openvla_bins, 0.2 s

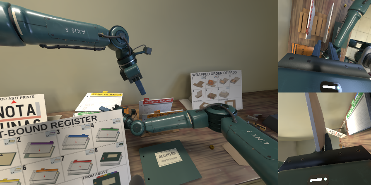R -185 87 466, -88 -31 36, -5 81 59, 5. L 13 -10 400, 40 76 51, 15 49 -86, 24. Base. Camera 495, 0 -84 -54

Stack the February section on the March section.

107 147 139 127 124 123 0 141 144 136 133 126 128 55 128 128 128
